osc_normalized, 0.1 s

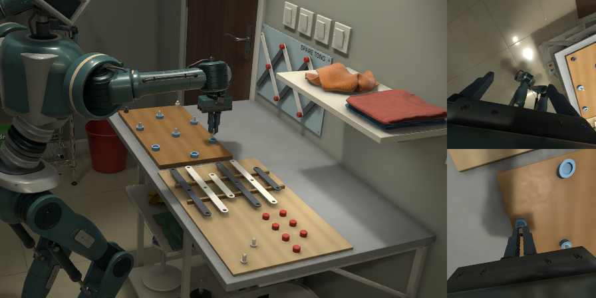R 527 -237 68, 0 0 -100, -91 42 0, 8. L 331 358 253, 0 0 -100, 42 -91 0, 110. Base. Camera -916 -1443 862, 71 57 -42, 65 -76 7

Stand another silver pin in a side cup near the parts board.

[-0.001, -0.002, -0.019, 0.000, 0.000, 0.000, 0.99, 0.000, 0.000, 0.000, 0.000, 0.000, 0.000, -1.00, 0.000, 0.000, 0.000]
